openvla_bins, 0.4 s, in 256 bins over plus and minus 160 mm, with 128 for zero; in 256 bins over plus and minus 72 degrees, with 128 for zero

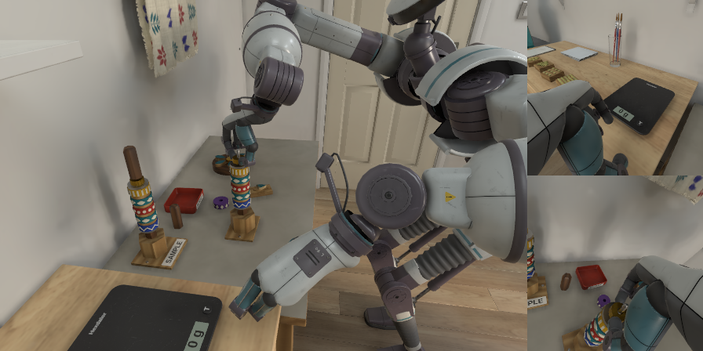R -65 -36 831, -5 89 46, -57 -40 72, 13, tips 24 34 133, 26 80 136, 9 56 78. L -2 187 517, -33 58 74, 69 -38 61, 36, tips 23 -19 141, 23 -97 143, 8 -54 93. Camera 605, -2 -86 -50

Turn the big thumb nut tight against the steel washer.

127 128 128 128 122 124 28 127 124 130 126 134 130 128 128 128 128 128 128 128 128 128 77 128 128 128 128 128 128 128 128 128
